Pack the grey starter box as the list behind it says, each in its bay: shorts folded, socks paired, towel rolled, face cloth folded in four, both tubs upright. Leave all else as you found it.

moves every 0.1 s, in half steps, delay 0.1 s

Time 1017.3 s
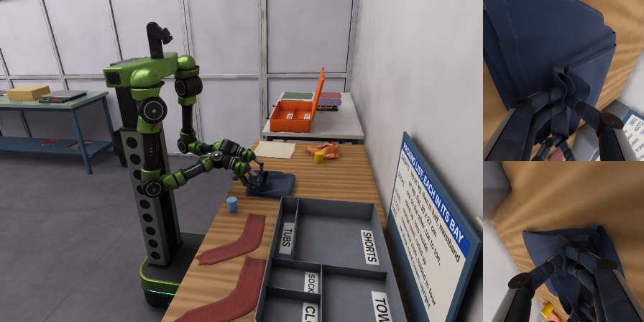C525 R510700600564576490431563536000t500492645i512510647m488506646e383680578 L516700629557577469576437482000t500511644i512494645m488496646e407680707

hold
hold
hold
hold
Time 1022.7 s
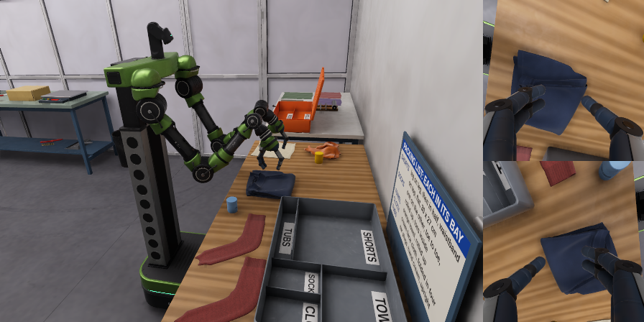C525 R529667587505600498411505546050t500466646i512533647m488533647e446669590 L543667645505600500600495504050t500534646i512467647m488467647e464670672

R520528501503500504500t500506499i500495499m500495499 L520526485499504504500t500497500i500502500m500502500
R529538502505498503500t500502500i500498500m500498500 L527536480497504505500t500490498i500508499m500508499
R535546501507498503500t500506499i500496499m500496499 L533544477497504505500t500503501i500499501m500499501
R538550500507496505500t500499500i500500501m500500501 L536550474497504507500
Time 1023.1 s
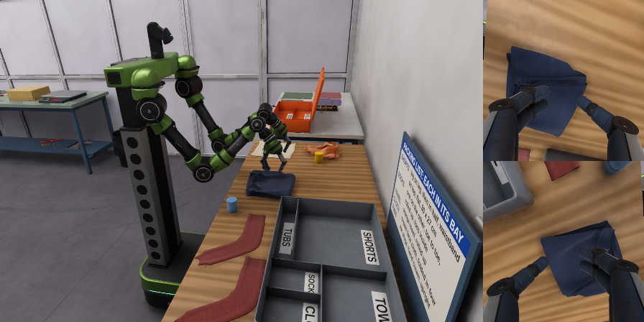C525 R534674587502600500411502546043t500470645i512530646m488530646e447668589 L547673642502600499600498502036t500526644i512473646m488473646e466669672

R540552500507496505500 L538552472497504507500
R542554499507496503500 L540552469497506507500t500503501
R540554500507498503500 L540552471497506507500
R540556500505498503500 L540552471495506507500
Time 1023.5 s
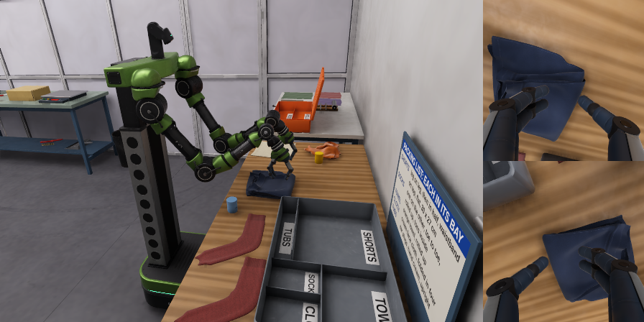C525 R542684587499600504410497544045t500468645i512530647m488531647e450667588 L555683637497600498600503498044t500531645i512470646m488470646e469667671

R536556500505498505500 L538554474495504507500
R533558501505496505500 L532558475497504505500
R522562501505498505500 L524562482497504505500
R512564500505498503500 L514566488499502506500
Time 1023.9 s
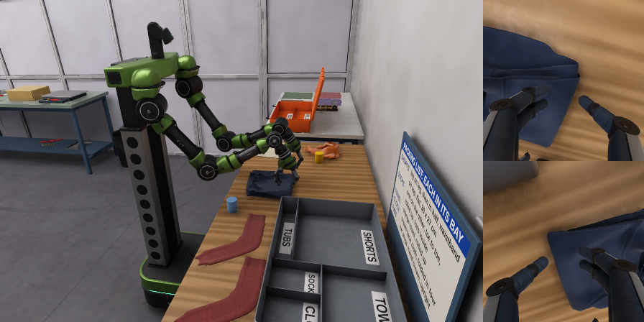C525 R548694587495600507410492542045t500468645i512530647m488531647e453665587 L561694632492600496600507496045t500532646i512470646m488470647e473664670

R504562499505500503500 L505564495499500506500
R498556500503500504500 L500560498499500506500
R496546501503500504500 L496550501
R496534501 L496536501500500502500
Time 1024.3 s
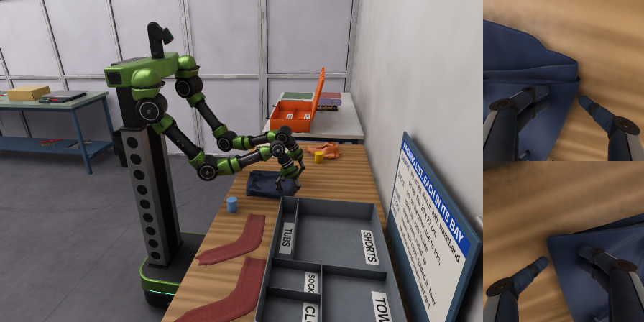C525 R549705587492599509410489542045t500468645i512530647m488531647e452665587 L562705631488599495599512495045t500532646i512470646m488470647e473664670

R496520501 L498520502
hold
R498502500500500500500
R498502500m500500499
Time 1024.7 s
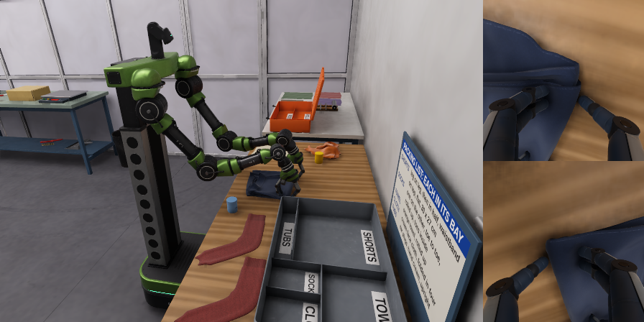C525 R549707587491599510410488542045t500468645i512530647m488530647e452665587 L562707632488599496599512495045t500532646i512470646m488470646e473664670

Ri500501499
Rt500503501i500495500m500495500 Lt500496500i500503500m500504500
R496500501500500500500t500504500m500496500 L494500501500500502500t500495500i500504500m500505500
R494500503500500502500t500504500m500496500 Lt500495500i500504500
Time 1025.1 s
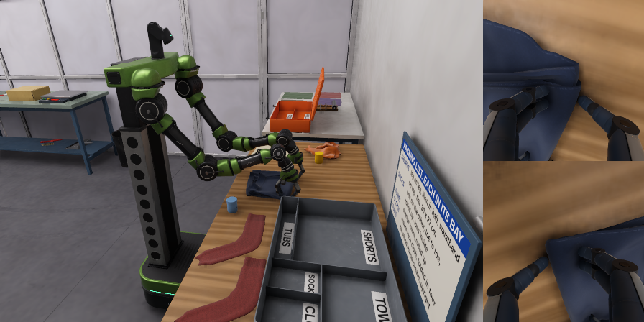C525 R548707587491599510410488542041t500470646i512528647m488528647e452665587 L562707632487599496599512495040t500529646i512471646m488472647e473664670

R494500503t500505500i500495500m500495500 L492500501500500502500t500495500i500504500m500505500
R494502503501500504500t500505500i500495500 L494502501500500502500t500495500i500504500m500505500
R492502503i500495500m500495500 L492502501501500504500t500495500i500504500m500505500
R492502501503500504500t500505500i500495500m500495500 L492502501t500495500i500504500m500505500
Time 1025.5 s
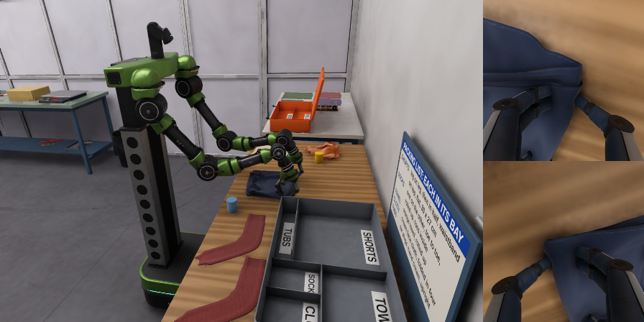C525 R548707588489599511410485542033t500475645i512525647m488525647e453665587 L561707632486599496599514496031t500524646i512475646m488476647e473664670

R492502503t500505500i500495500m500495500 L492502501499500504500t500495500i500504501m500505500
R492502501502500502500t500505500i500495500m500495500 L492502501t500494500i500504501m500505500
R492502503500500502500t500506500i500494500m500495500 L492502501501500504500t500494500i500504501m500506500
R492502503501500504500t500506500i500494500m500495500 L490502502t500494500i500506500m500506500
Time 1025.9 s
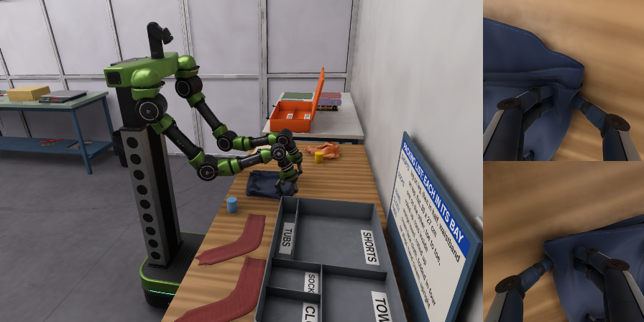C525 R547707588488598512410484541025t500478646i512521647m488521647e453665586 L560707632483599495599516495024t500520646i512478647m488479647e474664670

R492502503t500506500i500494500m500494500 L490502502501500504500t500498499i500506499m500506499
R490504504501500504500t500507500i500494500m500494500 L490504502i500507499m500507499
R490504504t500502499i500493499m500494499 L490504502501500504500m500507499
R490504504503500504500i500493499m500493499 L490504502501500504500i500505500
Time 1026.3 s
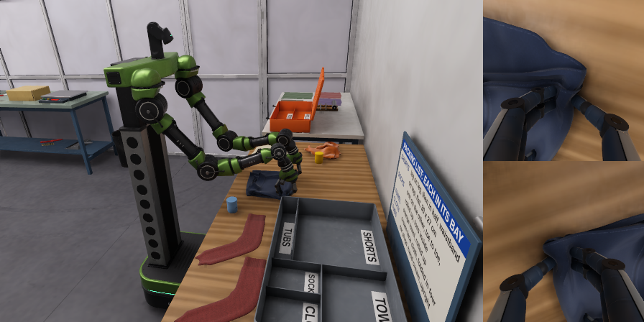C525 R546707589486598513411482541018t500481647i512517647m488517647e453665587 L559707632482598496598518495020t500520646i512483647m488484647e474664670

R490504504i500493499 L490504502501500504500t500498500i500505500m500506500
R492504501503500504500m500494500 L490504502501500504500t500499500i500505500m500506500
R492504501i500494500m500494500 Li500506500m500507500
Rt500502500i500494500m500494500 Li500506500m500508499
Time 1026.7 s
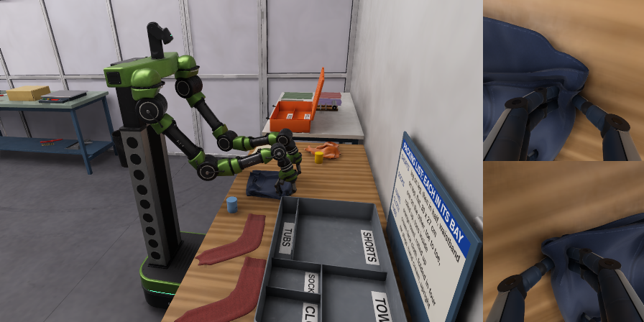C525 R545707589484598514411480541016t500479646i512513647m488513647e453665586 L558707632480598496598520495018t500522647i512486647m488488648e474664670

Rt500502499i500494499m500493499 Lt500497499i500506500m500508499
R496506501i500493499m500493499 Li500507499m500509499
Ri500492499m500497499 Li500508499m500503499
Ri500497499m500497499 Li500504499m500505498
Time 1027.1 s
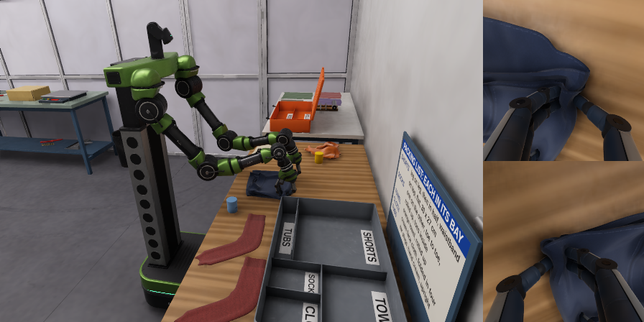C525 R545707589484598514411479541015t500477646i512510648m488511648e453665586 L557707632480598496598520495016t500523646i512490648m488491649e474664670

Rt500513496i500491496m500490496 Lt500487496i500510496m500512495
Rt500522491i500484491m500483492 Lt500478491i500517492m500519491
Rt500528487i500479489m500478489 Lt500472487i500521489m500523488
Rt500524488m500480490
Rt500522490 Lt500478490
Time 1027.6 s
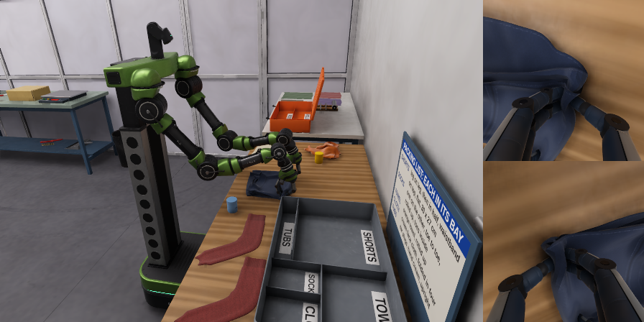C525 R545707589484598514411479541006t500484644i512506645m488508646e453665586 L557707632480598496598520495004t500516643i512494646m488495646e474664670

hold
R496504499498500500500t500521490 L496506503
R494494499498502498500 L494496503500500498500
R492480501495502495500 L492482503499498494500
R490460502495504491500 L488462504500496490500
R486444502494504489500 L486444502500496488500
